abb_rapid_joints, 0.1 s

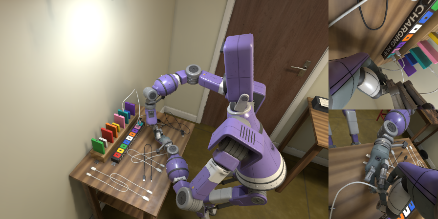R joints 121 17 -106 74 115 -69 -73, 527 -21 121, 18 -27 -95, -52 79 -32, 2, tips 18 34 106, 18 57 107, 6 45 63, -10 43 56. L joints 46 34 -59 108 -49 -17 -96, 508 -24 122, 65 -55 53, -38 37 85, 1, tips 15 -36 124, 24 -52 126, 7 -53 125, -10 -43 56. Torso joints 401. Base. Camera 182 803 1049, 24 -71 -66, -92 -38 8
T_ROB_R: MoveAbsJ [121.1,17.2,-106.4,74.2,114.6,-69.5,-73.2], vmax, fine, tool0;
T_ROB_R: g_MoveTo 1.6;
T_ROB_R: Set_thumb [18.4,34.2,106.1];
T_ROB_R: Set_index [18.5,57.0,107.5];
T_ROB_R: Set_middle [6.3,44.6,62.8];
T_ROB_R: Set_ring [-10.1,43.4,55.8];
T_ROB_L: MoveAbsJ [46.5,34.0,-59.4,107.7,-49.1,-16.8,-95.8], vmax, fine, tool0;
T_ROB_L: g_MoveTo 1.5;
T_ROB_L: Set_thumb [15.2,-36.1,124.2];
T_ROB_L: Set_index [23.8,-52.5,126.4];
T_ROB_L: Set_middle [6.9,-52.7,124.8];
T_ROB_L: Set_ring [-10.2,-42.7,55.9];
Set_torso [400.6];
Set_base [0.0,0.0,0.0];

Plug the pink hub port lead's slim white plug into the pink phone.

T_ROB_R: g_MoveTo 3.2;
T_ROB_R: Set_thumb [18.4,32.7,106.2];
T_ROB_R: Set_index [18.1,58.5,107.5];
T_ROB_R: Set_middle [6.3,44.6,62.7];
T_ROB_R: Set_ring [-10.1,43.1,55.8];
T_ROB_L: g_MoveTo 0.0;
T_ROB_L: Set_thumb [17.2,-53.6,118.0];
T_ROB_L: Set_index [21.0,-41.1,122.2];
T_ROB_L: Set_middle [5.9,-45.6,121.4];
T_ROB_L: Set_ring [-10.1,-42.6,55.8];
